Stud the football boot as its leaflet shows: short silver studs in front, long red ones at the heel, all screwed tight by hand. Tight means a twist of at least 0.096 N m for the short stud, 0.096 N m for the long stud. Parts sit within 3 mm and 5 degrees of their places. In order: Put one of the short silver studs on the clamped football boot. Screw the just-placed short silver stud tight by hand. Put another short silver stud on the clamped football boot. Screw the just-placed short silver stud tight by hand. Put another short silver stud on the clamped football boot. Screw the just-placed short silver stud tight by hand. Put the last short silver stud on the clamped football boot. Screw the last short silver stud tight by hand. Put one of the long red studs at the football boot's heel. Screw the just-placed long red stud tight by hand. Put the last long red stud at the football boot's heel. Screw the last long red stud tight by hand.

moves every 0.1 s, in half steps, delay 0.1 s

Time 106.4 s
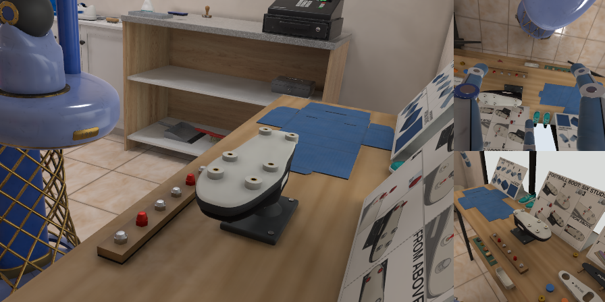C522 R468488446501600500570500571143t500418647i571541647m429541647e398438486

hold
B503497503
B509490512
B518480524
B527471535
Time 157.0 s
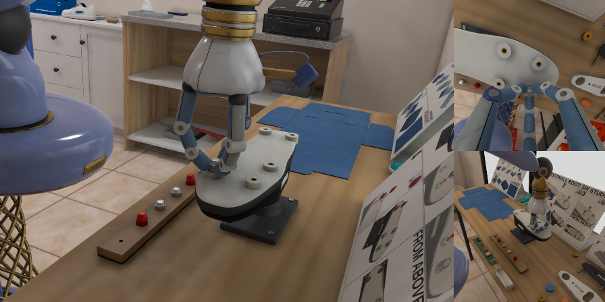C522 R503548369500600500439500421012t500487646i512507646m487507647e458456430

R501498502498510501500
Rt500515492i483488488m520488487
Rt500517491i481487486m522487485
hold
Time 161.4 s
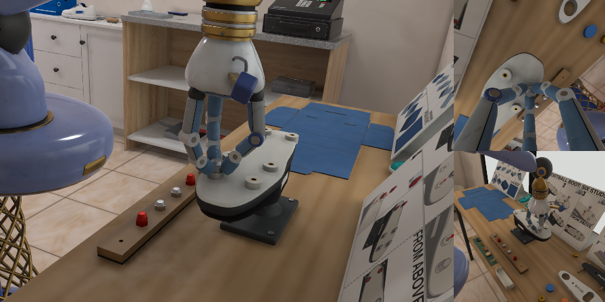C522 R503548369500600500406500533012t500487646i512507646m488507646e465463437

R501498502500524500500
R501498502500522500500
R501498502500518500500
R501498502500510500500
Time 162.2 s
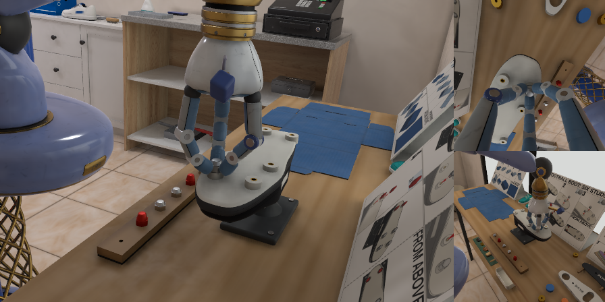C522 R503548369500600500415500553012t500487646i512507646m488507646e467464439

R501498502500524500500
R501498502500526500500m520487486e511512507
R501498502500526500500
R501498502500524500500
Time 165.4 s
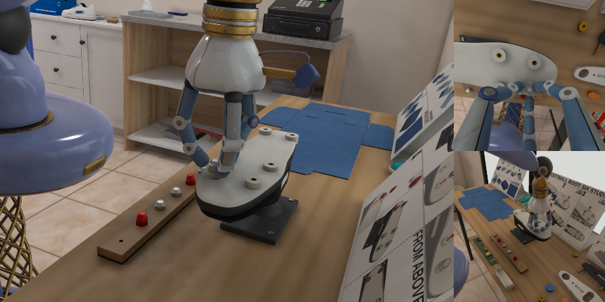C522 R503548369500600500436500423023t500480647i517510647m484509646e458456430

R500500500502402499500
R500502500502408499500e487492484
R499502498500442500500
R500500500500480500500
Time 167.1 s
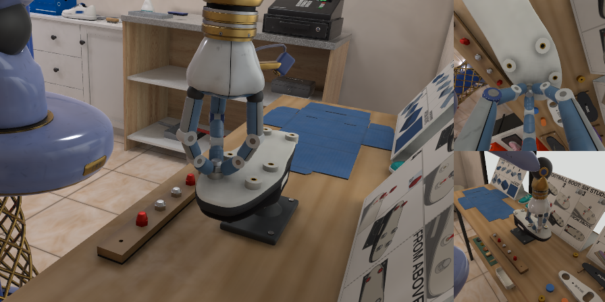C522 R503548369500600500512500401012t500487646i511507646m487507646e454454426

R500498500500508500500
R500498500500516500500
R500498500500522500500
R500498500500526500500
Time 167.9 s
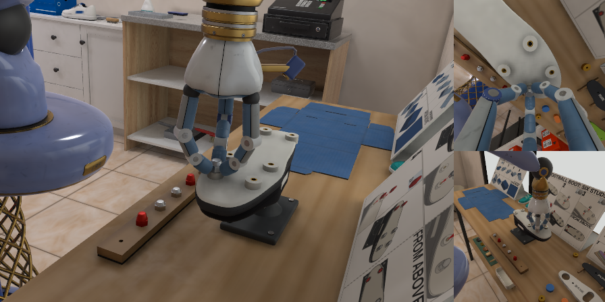C522 R503548369500600500486500401012t500487646i512505646m488508646e455455427

R501498502500522500500
R501498502500520500500
R500498500500516500500t500512494i483493490m514489491
R500498500500514500500t500513493i481492489m516487489
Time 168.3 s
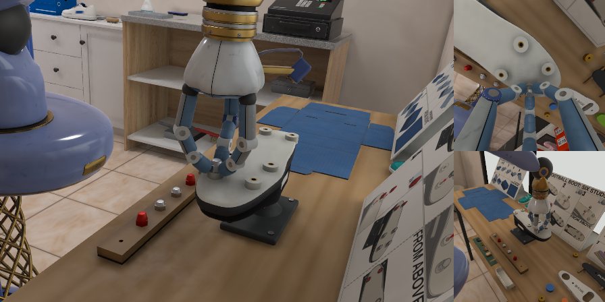C522 R503548369500600500470500405012t500487646i512506646m488508646e456455428

Rt500512494i483493490m514488490
Rt500511495i485494492m513489492
hold
hold
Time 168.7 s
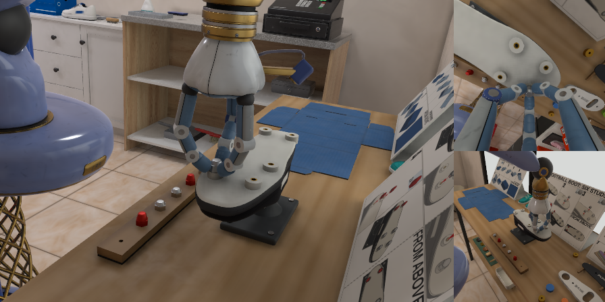C522 R503548369500600500464500407012t500487646i511506646m487507646e456455428

R498498501500510500500
R498498501500520500500
R500498500500526500500
R500498500498528501500i483493490m514489491
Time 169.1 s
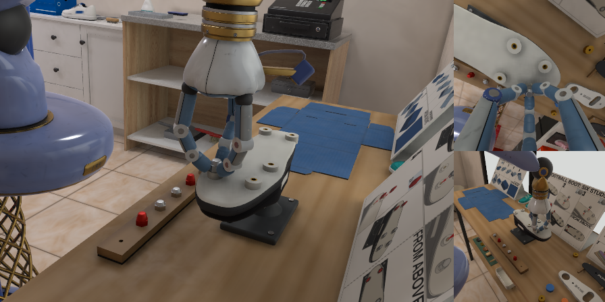C522 R503548369500600500458500409012t500487646i512507646m487507646e457455428

R501498502498526501500i484494491
R501498502500524500500
R500498500500520500500t500511494i483493490m514488490
R500498500500518500500t500510495i484494491m513488491
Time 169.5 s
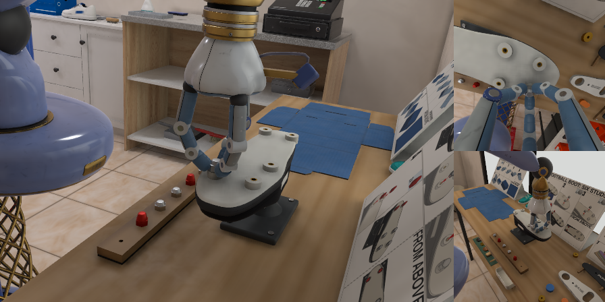C522 R503548369500600500441500419012t500487646i512507646m488508646e458456430

hold
R498498501500504500500t500511494i483494490m514487490
Rt500513493i480492488m516486489
Rt500515492i478491486m518485487
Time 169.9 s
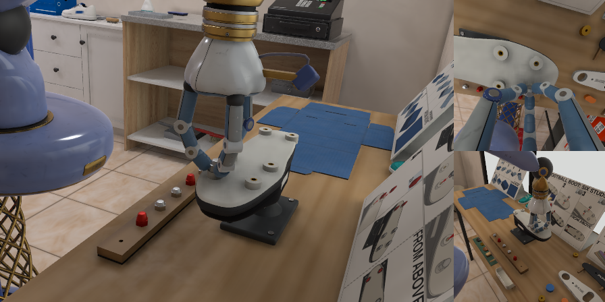C522 R503548369500600500434500425012t500487646i512506646m488508646e458456430

R500498500500502500500
R500498500500510500500i477491486
R500498500500520500500
R500498500500524500500
R500498503500526500500e507506512
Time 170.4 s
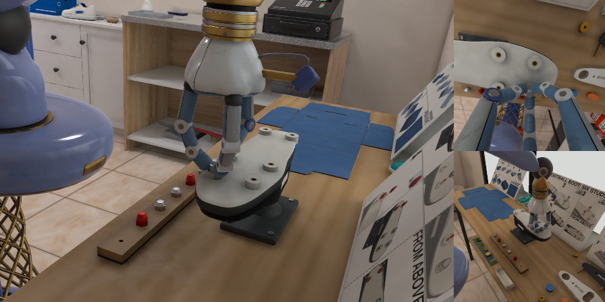C522 R503548369500600500429500430011t500487646i511506646m488508646e459457430

R500498503500526500500
R501498502500526500500i477492486m517484487
R500498500500522500500
R500498500500518500500
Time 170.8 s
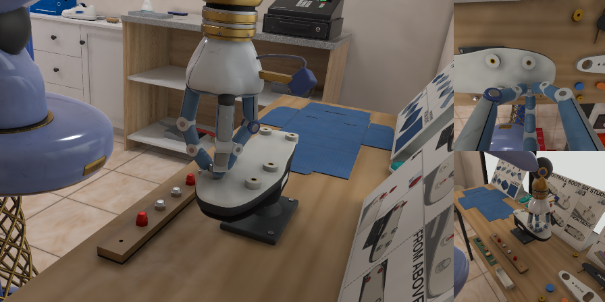C522 R503548369500600500417500444011t500487646i512505646m489508646e460458432

R501498502500512500500i476494486m516482487
hold
hold
R500498500500508500500
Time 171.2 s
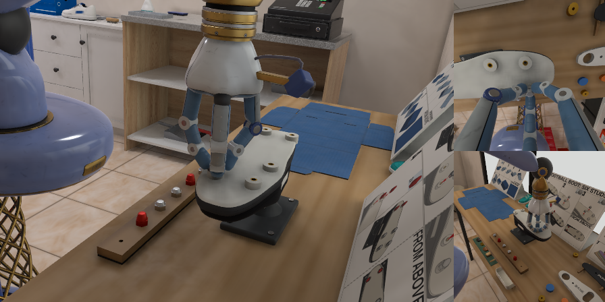C522 R503548369500600500412500452011t500487646i512505646m489508646e460458433

R500498500500516500500
R501498502498518501500i475495485m515481486
R501498502500518500500
R501498502500512500500
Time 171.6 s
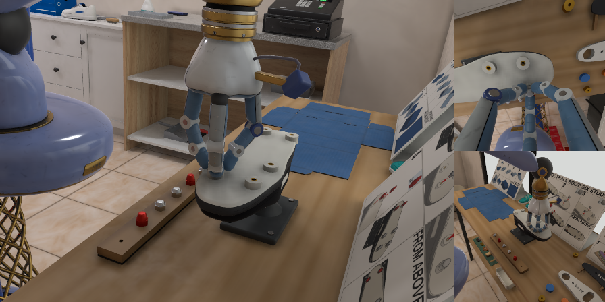C522 R503548369500600500409500459011t500487646i512505646m489509646e461459433

hold
hold
Rm515480487
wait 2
Ri474496485m514479486
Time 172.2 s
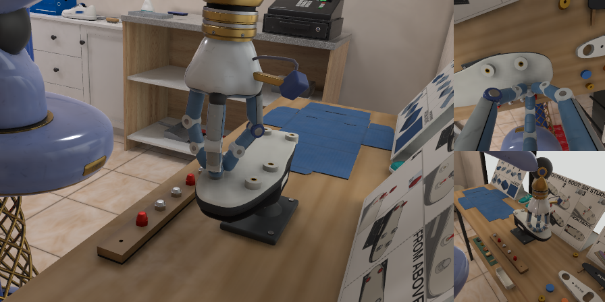C522 R503548369500600500407500464011t500487646i512505646m489508646e461459434

hold
R500498500500502500500
R501498502500508500500
R501498502500516500500
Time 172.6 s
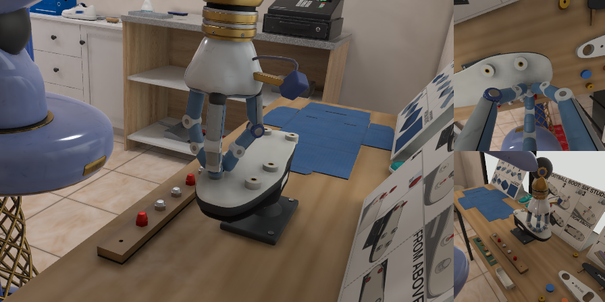C522 R503548369500600500406500465011t500487646i512506646m488507646e461459434

R501498502500518500500
R501498502500518500500
R501498502500514500500
Rt501515492i474497485
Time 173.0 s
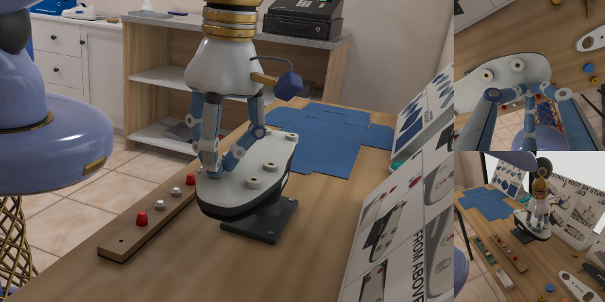C522 R503548369500600500403500476011t500487646i512506646m488508646e462460434

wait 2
Rt500508496i485498493m510489493
Rt500501500i498500500m501499500
Rt500499500i501500500m499500500
Rt500498500i500501500m498500500
Rt500498499i500501499m498499499
Rt500497499i501502499m498500499
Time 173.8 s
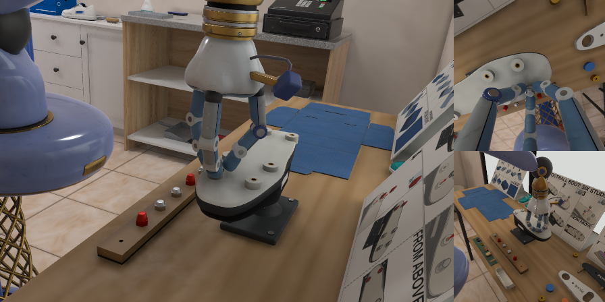C522 R503548369500600500403500478015t500486646i515506647m487510647e462460434

Rt500495500i504504499m495501500
Rt500495501i504504499m495502500
Ri503503500m497501501
hold
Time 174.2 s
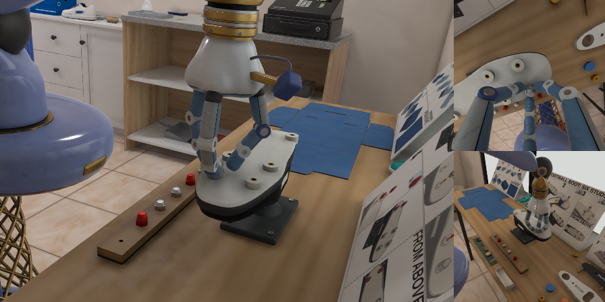C522 R503548369500600500402500478024t500481646i517509646m482510646e462460434

R497496500500478500500
R497486500502434499500
R497472503502402499500
R495460507500390500500
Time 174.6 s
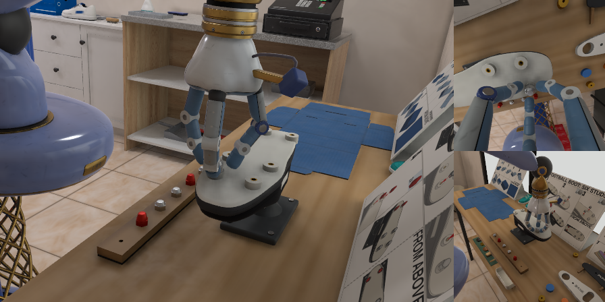C522 R503547369500600500410500457027t500480646i519511646m481511647e460458433

R487460516500388500500
R474472528502388499500e446464500
R467486539503390500500
R464496544501388502500
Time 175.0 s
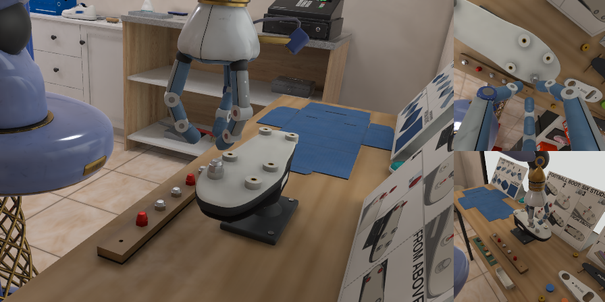C522 R500540373501600500470500404027t500480646i519511646m481511647e450450431

R464498542500388500500
R464500542501390502500
R464502542501390502500
R464504542503390500500
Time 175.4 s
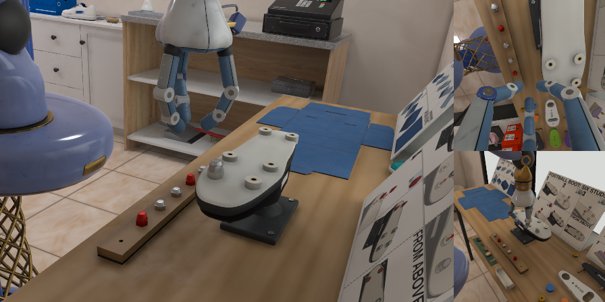C522 R492539382500600499551499414027t500480646i519511646m481511647e436444431

R464512542503388500500
R470524537501388502500
R477536529501388502500
R482544519501390502500
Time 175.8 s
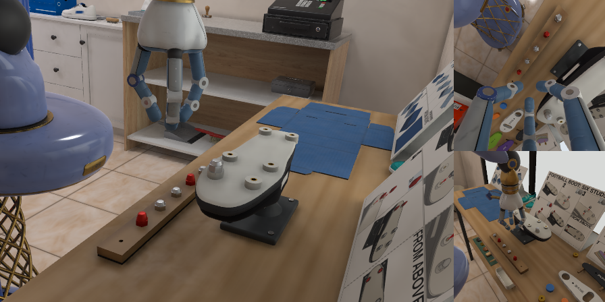C522 R485542391500600499598499481027t500480646i519511646m481511647e426440431

R489550512501388502500
R497554505503388500500
R498556501502388499500
R500554500502388499500
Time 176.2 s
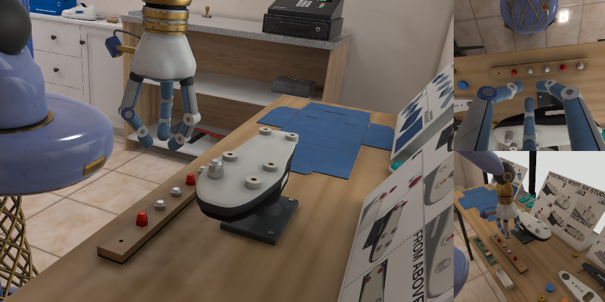C522 R483553394500600500580500560027t500480646i519511646m481511647e429441429

R498554501502388499500e534512488
R500554500502388499500
R499548498499410498500
R499534498499454498500
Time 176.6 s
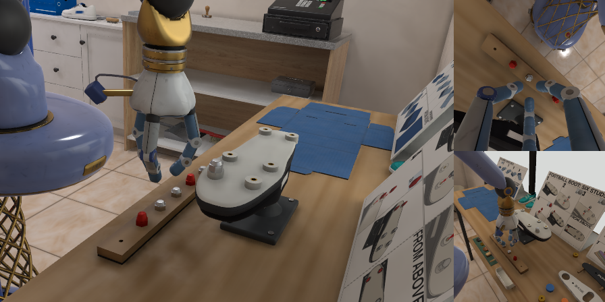C522 R483565394499600500509500600027t500480646i519511646m481511647e436444426

R498520501
hold
R500502500500500500500
hold
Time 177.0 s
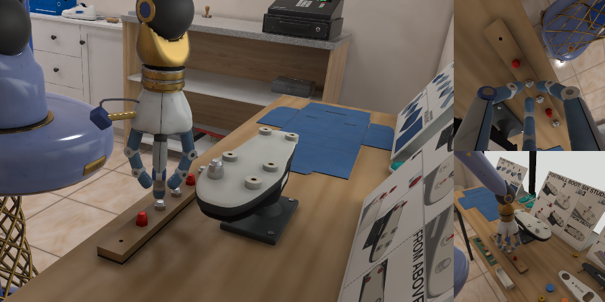C522 R482570394500600500489500599027t500480646i519511646m481511647e439446424

hold
hold
R501514502
R503528500
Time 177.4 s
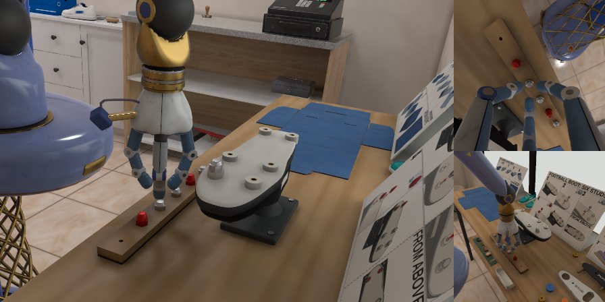C522 R483571394500600500489500599027t500480646i519511646m481511647e439446424

R503530500
R500526500
R498520501
R500514500
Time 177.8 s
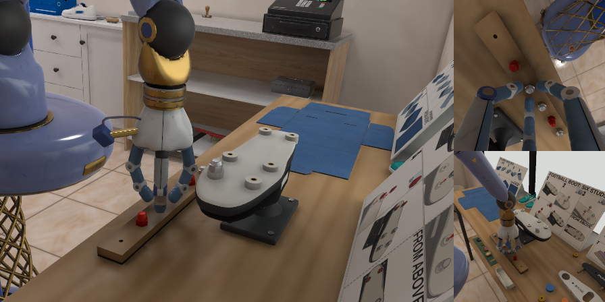C522 R483577394500600500489500599027t500480646i519511646m481511647e444448422

R500506500
hold
Rt500499500
hold
Rt500502500i498499500m502498500
Rt500504500i496498500m504498500
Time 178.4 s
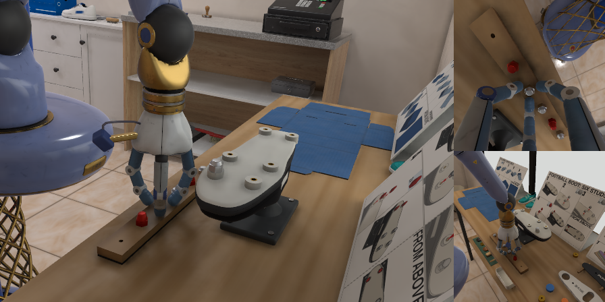C522 R483578394500600500489500599027t500479646i519511646m482511646e445449421

Rt500505500
Rt500505500i496498500m504498500
Rt500504500i496498500m504498500
Rt500504500i496498500m504498500
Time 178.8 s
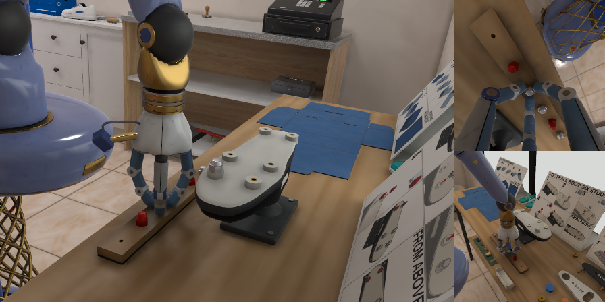C522 R483578394500600500489500599017t500485646i514508646m486509646e445449421

Rt500505500i496497500m504498500
Rt500502499i497498499m503498499
Rt500505497i493496496m507496496
hold
hold
